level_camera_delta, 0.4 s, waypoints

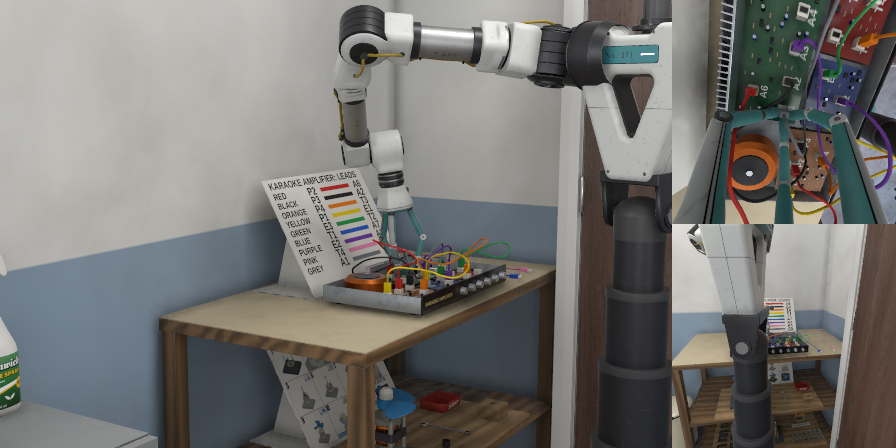R 158 448 2283, 15 99 4, 63 -6 -78, 5, tips 0 -13 199, 6 8 198, -3 2 196. Base. Camera 1345, 0 15 99, 100 0 0

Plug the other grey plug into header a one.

R501509500500500500495t500513496i487488494m510494496 B500500500
